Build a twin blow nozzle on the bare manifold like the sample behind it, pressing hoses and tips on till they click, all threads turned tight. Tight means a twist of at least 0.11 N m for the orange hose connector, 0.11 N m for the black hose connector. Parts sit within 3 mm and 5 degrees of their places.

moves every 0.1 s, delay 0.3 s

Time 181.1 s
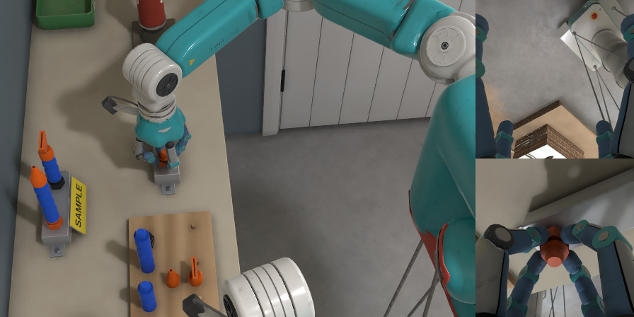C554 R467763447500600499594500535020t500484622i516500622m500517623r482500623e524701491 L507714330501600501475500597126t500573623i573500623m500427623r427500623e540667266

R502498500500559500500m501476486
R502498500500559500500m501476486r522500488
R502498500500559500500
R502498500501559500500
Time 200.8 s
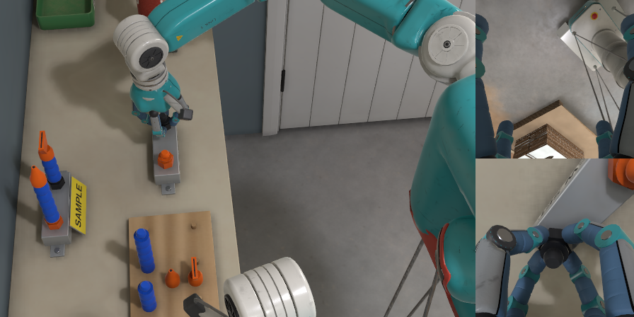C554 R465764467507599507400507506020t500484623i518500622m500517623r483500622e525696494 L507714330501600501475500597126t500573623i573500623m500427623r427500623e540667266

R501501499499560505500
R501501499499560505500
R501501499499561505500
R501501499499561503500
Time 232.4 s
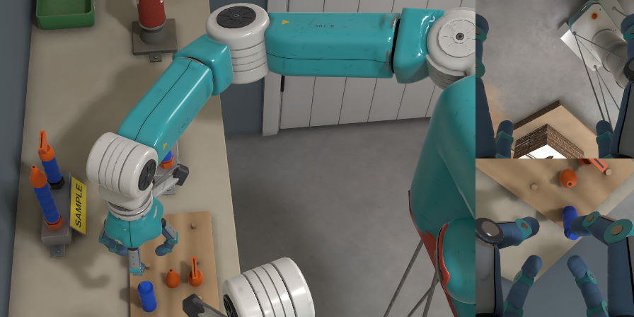C554 R463744388500600500499500400039t500473623i527500623m500526623r474500623e500700450 L507714330501600501475500597126t500573623i573500623m500427623r427500623e540667266

hold
hold
hold
R502504500
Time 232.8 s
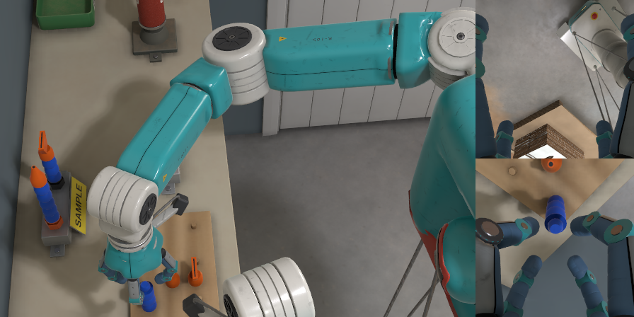C554 R463748381499600500499500400039t500473623i527500623m500526623r474500623e499702444 L507714330501600501475500597126t500573623i573500623m500427623r427500623e540667266

R503510501499500499500
R503517501
R503521501500500499500
R503521500
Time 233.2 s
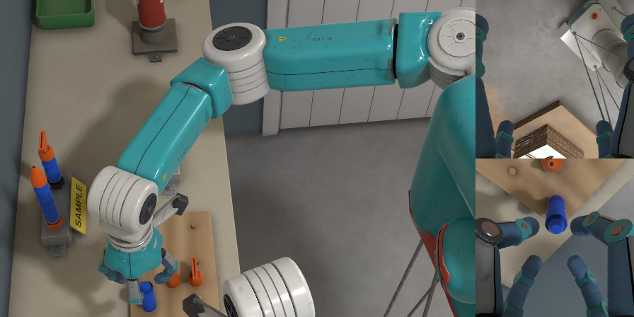C554 R463749381499600500499500400039t500473623i527500623m500526623r474500623e500702444 L507714330501600501475500597126t500573623i573500623m500427623r427500623e540667266

R502518500t500504500i496500500m500496500r504500500
R501513501t500505500r505500500
R501507501t500505500i495500500m500496500r505500500
Rt500505500i495500500m500495500r505500500
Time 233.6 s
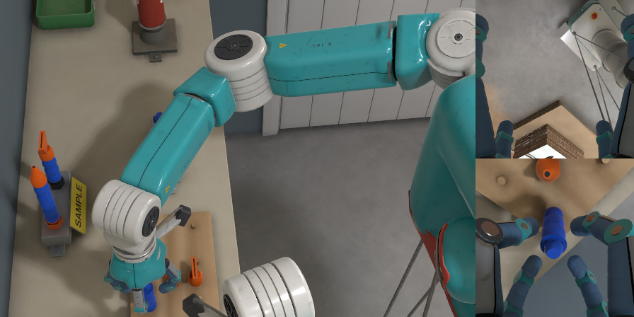C554 R464758381501600500499500400039t500473623i527500623m500526623r474500623e501707444 L507714330501600501475500597126t500573623i573500623m500427623r427500623e540667266

R501500500t500505500i495500500r505500500
Rt500505500i495500500m500495500r505500500
Rt500505500i495500500m500495500r505500500
Rt500505500i495500500m500495500r505500500
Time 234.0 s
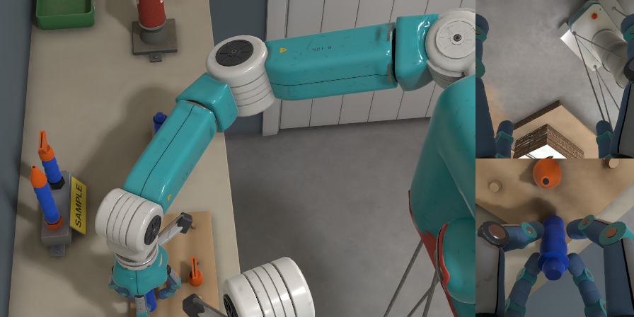C554 R464762382501600500499500400031t500478623i523500623m500522623r478500623e501709444 L507714330501600501475500597126t500573623i573500623m500427623r427500623e540667266

Rt500501500i495500500m500497500r506500500
R501497500t500505498i493500497m500493497r508500497
R501492500t500516490i478500486m500477486r523500485
R500483502t500526481i465500472m500465472r535500470
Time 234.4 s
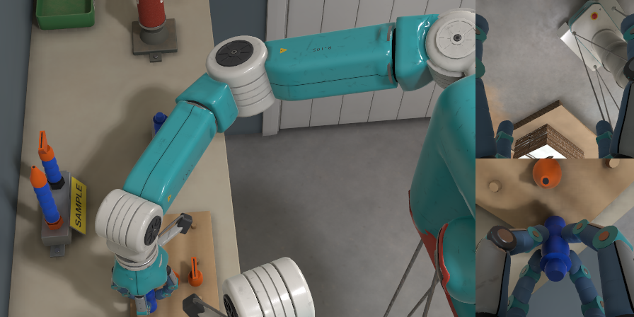C554 R464762381500600500499500400020t500484624i517500623m500518624r483500624e501709444 L507714330501600501475500597126t500573623i573500623m500427623r427500623e540667266

R500471510500501500500t500530476i461500464m500460464r540500462
R500462521t500529478i462500465m500461465r539500464
R501459534500502500500
R501459544500503500500i462500466
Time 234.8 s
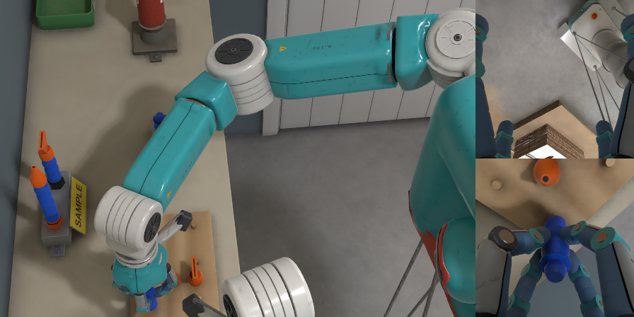C554 R464760381501600500499500400016t500486623i515500623m500516623r485500623e501707444 L507714330501600501475500597126t500573623i573500623m500427623r427500623e540667266

R501462550500503500500
R502465552500503500500
R502468554500504500500
R501470556500504500500
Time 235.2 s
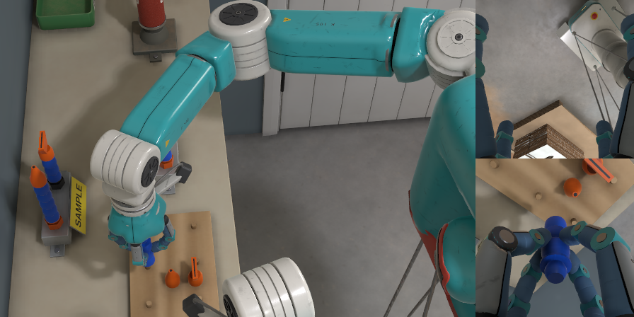C554 R464743395500600500496500400015t500486622i515500622m500515622r486500623e502699456 L507714330501600501475500597126t500573623i573500623m500427623r427500623e540667266

R500472558500505500500e521473538
R501475558501505499500
R501478559501505500500
R502483560500505500500
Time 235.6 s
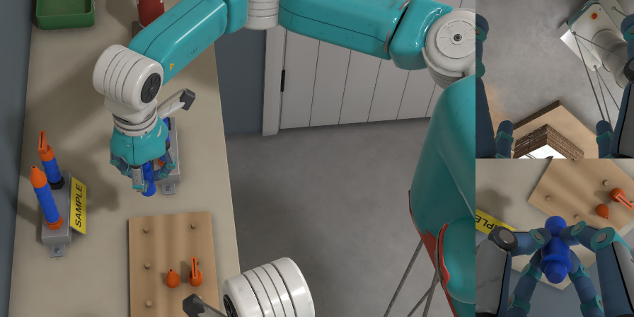C554 R464731415500600499492499400015t500486622i515500622m500515622r486500623e509691474 L507714330501600501475500597126t500573623i573500623m500427623r427500623e540667266

R501488561500505500500
R501495560500505500500
R501508549500504500500
R502522536501503500500
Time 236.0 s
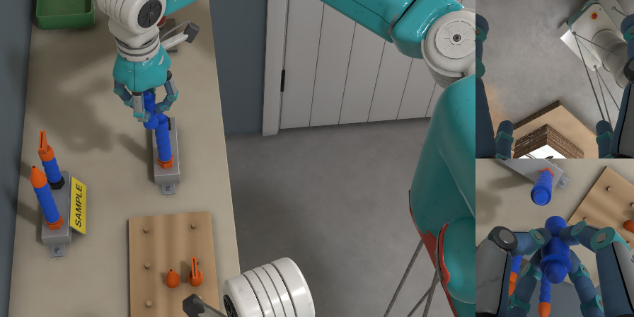C554 R465720444500600500483500401015t500486622i515500622m500515622r486500623e520682489 L507714330501600501475500597126t500573623i573500623m500427623r427500623e540667266

R501537521501503500500
R501547508
R501546501500502500500
R502539500
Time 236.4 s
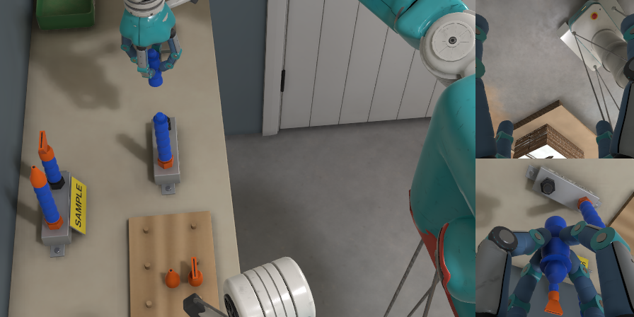C554 R465724465500600500477500403015t500486622i515500622m500515622r486500623e529680497 L507714330501600501475500597126t500573623i573500623m500427623r427500623e540667266

R501526500
R501516499500501501500
R501507500
R501501500500500500500
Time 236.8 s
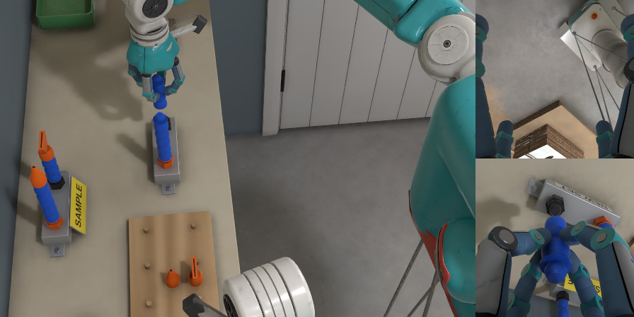C554 R465743467500600500474500403015t500486622i515500622m500515622r486500623e530686498 L507714330501600501475500597126t500573623i573500623m500427623r427500623e540667266

hold
hold
hold
hold
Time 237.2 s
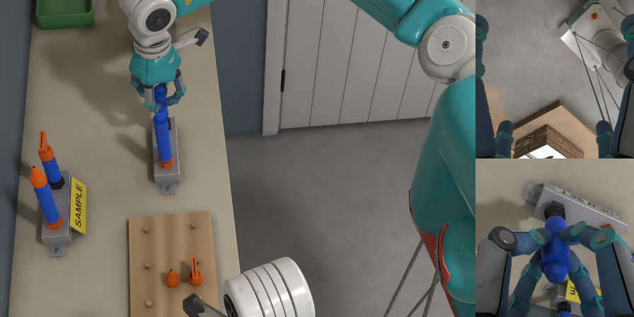C554 R465748467500600500473500404015t500486622i515500622m500515622r486500623e530688498 L507714330501600501475500597126t500573623i573500623m500427623r427500623e540667266

R501500501
R500502501
R500504501
R501505500
R501505500
R501504500
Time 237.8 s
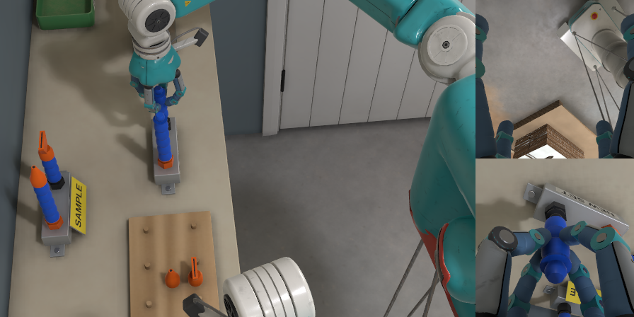C554 R465749467500600500474500404015t500486622i515500622m500515622r486500623e530688498 L507714330501600501475500597126t500573623i573500623m500427623r427500623e540667266

R501504500
R501505500
R501505500
R500504500
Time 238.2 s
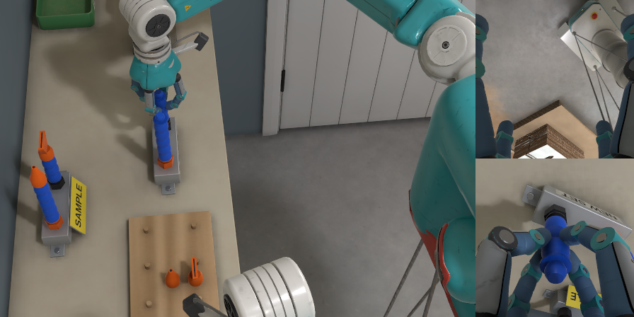C554 R465751467500600500474500404015t500486622i515500622m500515622r486500623e530689498 L507714330501600501475500597126t500573623i573500623m500427623r427500623e540667266

R500506500
R501509500
R501511500
R501513500
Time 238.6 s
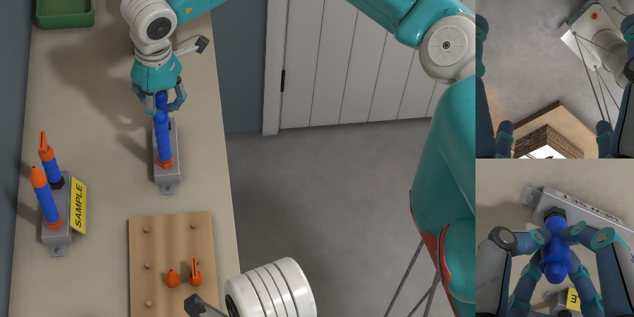C554 R465753467499600500474500404015t500486622i515500622m500515622r486500622e530690498 L507714330501600501475500597126t500573623i573500623m500427623r427500623e540667266

R501515500
R501518501
R499500501500500500500
R499500500500500499500
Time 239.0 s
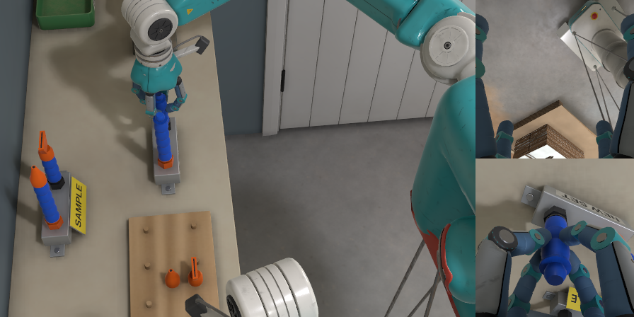C554 R465753467499600500474500404015t500487622i515500622m500515622r486500622e530690498 L507714330500600501475499597126t500573623i573500623m500427623r427500623e540667266

hold
hold
hold
hold
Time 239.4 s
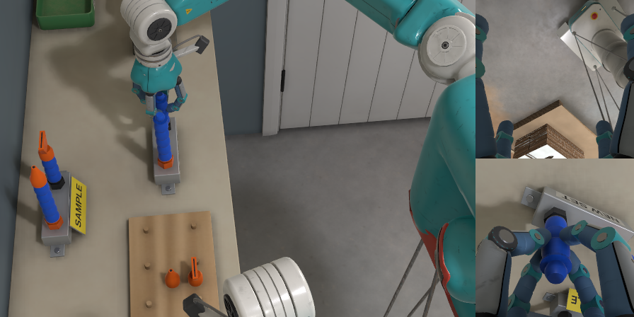C554 R465753467500600500474500404015t500486622i515500622m500515622r486500622e530690498 L507714330501600501475500597126t500573623i573500623m500427623r427500623e540667266

R499500500
R500498500
R500496500
hold
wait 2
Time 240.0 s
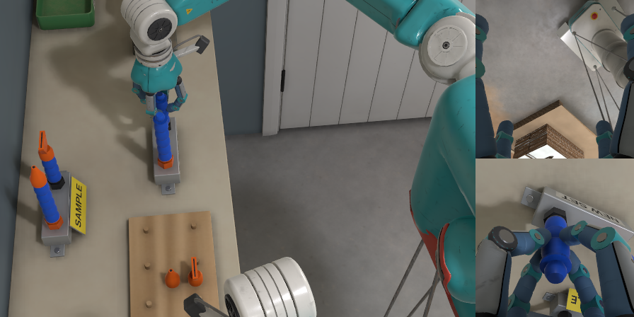C554 R465753467500600500474500404015t500486622i515500622m500515622r486500622e530690498 L507714330501600501475500597126t500573623i573500623m500427623r427500623e540667266

L501499500
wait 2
Rt500516491i477500486m500477486r523500486
R500497500t500499500i499500500m500499500r501500500
Rt500499500i501500500m500501500r499500500
Rt500498500i502500500m500502500r498500500
R500492500t500497499i502500499m500503499r497500499
R500482500t500492500i507500500m500508500r491500500
R501468499t500491500i509500499m500508500r491500500
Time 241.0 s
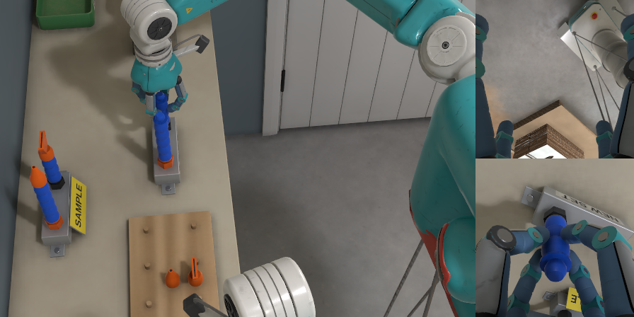C554 R465752467499600500474500404019t500484623i517500623m500517623r484500623e530690498 L507714330501600501475500597126t500573623i573500623m500427623r427500623e540667266

R502457495i508500500
R504453485i504500500r496500500
R506457473500498499500
R509470459500495499500
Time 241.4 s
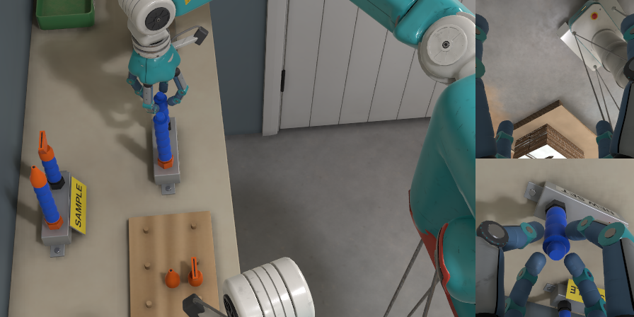C554 R465747467499600500474500404030t500479623i521500623m500522622r479500623e530687498 L507714330501600501475500597126t500573623i573500623m500427623r427500623e540667266

R512484448500491500500
R514500443500485500500
R515510442499480500500
R515518443499474499500
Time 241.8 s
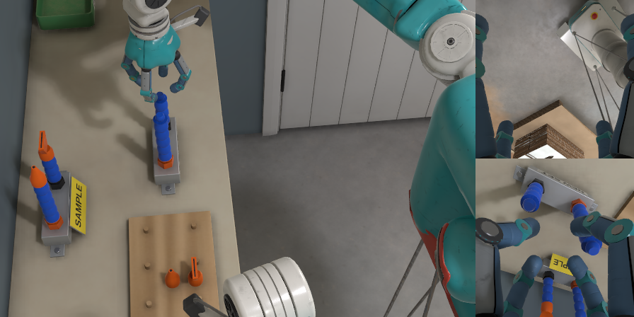C554 R467728456500600500477500403039t500474623i527500623m500526622r474500623e527682496 L507714330501600501475500597126t500573623i573500623m500427623r427500623e540667266

R514522445499469500500
R514525445499466500500
R513527447499466500500
R513529449500468500500
